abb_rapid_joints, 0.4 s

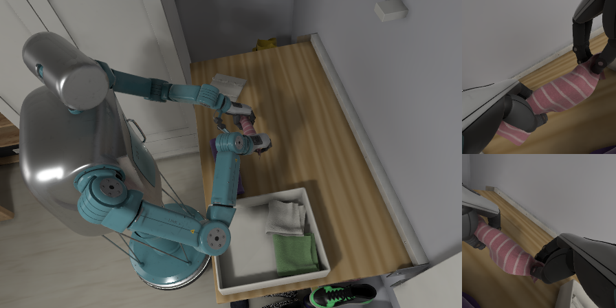R joints 50 28 -54 108 26 -79 64, 520 -79 955, 3 24 -97, 100 -1 2, 1, tips 16 41 123, 22 56 125, 4 58 125. L joints 42 17 -48 102 15 -81 55, 523 53 923, 3 -19 -98, -100 -1 -2, 3, tips 15 -41 122, 21 -59 124, 4 -59 124. Torso joints 350. Base. Camera 301 -673 1915, 11 54 -84, 93 -35 -11
T_ROB_R: MoveAbsJ [49.5,28.1,-53.8,108.3,26.4,-79.1,63.6], vmax, fine, tool0;
T_ROB_R: g_MoveTo 0.5;
T_ROB_R: Set_thumb [15.6,41.4,123.5];
T_ROB_R: Set_index [21.8,56.3,124.9];
T_ROB_R: Set_middle [4.3,57.6,125.3];
T_ROB_L: MoveAbsJ [41.7,17.0,-47.7,101.9,14.9,-81.2,55.0], vmax, fine, tool0;
T_ROB_L: g_MoveTo 3.1;
T_ROB_L: Set_thumb [15.3,-40.6,122.3];
T_ROB_L: Set_index [20.6,-58.7,124.4];
T_ROB_L: Set_middle [3.9,-58.7,123.9];
Set_torso [350.2];
Set_base [0.0,0.0,0.0];

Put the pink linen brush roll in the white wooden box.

T_ROB_R: g_MoveTo 0.0;
T_ROB_R: Set_thumb [17.4,58.3,116.4];
T_ROB_R: Set_index [20.6,45.7,120.9];
T_ROB_R: Set_middle [4.5,51.5,122.6];
T_ROB_L: MoveAbsJ [41.7,17.0,-47.6,101.9,14.9,-81.2,55.0], vmax, fine, tool0;
T_ROB_L: g_MoveTo 0.0;
T_ROB_L: Set_thumb [16.5,-49.0,119.5];
T_ROB_L: Set_index [20.8,-51.6,122.5];
T_ROB_L: Set_middle [4.0,-58.0,123.4];
Set_base [-14.1,-10.8,-0.7];
